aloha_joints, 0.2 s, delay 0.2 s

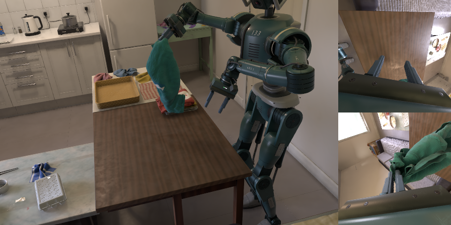R joints 104 46 -77 117 63 -68 -25, 529 -93 1289, 79 34 -51, -53 -3 -85, 7. L joints 92 65 -98 141 58 -77 -30, 389 209 1041, 47 -4 -88, 83 -32 46, 56. Torso joints 474. Base. Camera 800 1292 1656, -17 -86 -48, -97 24 -9
[1.598, 1.140, -1.712, 2.457, 1.012, -1.339, -0.517, 0.51, 1.814, 0.798, -1.345, 2.042, 1.099, -1.180, -0.429, 0.06, 0.474, 0.000, 0.000, 0.000]

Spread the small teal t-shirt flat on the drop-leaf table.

[1.502, 1.020, -1.794, 2.430, 0.727, -1.300, -0.558, 0.51, 1.844, 0.760, -1.344, 2.011, 1.086, -1.236, -0.395, 0.06, 0.474, 0.000, 0.000, 0.000]
